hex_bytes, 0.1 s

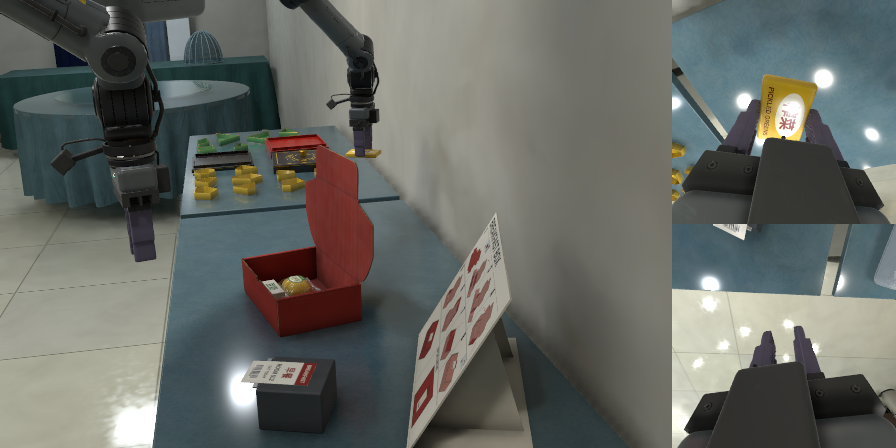R -285 343 1020, 0 100 0, 38 0 -92, 26. L 58 461 2166, 0 100 0, -32 0 -95, 59. Base. Camera 1479, -1 30 95, 100 4 0

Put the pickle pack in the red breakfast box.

8007FA7DD800800800B8C7FE8027E0800800800655800800800
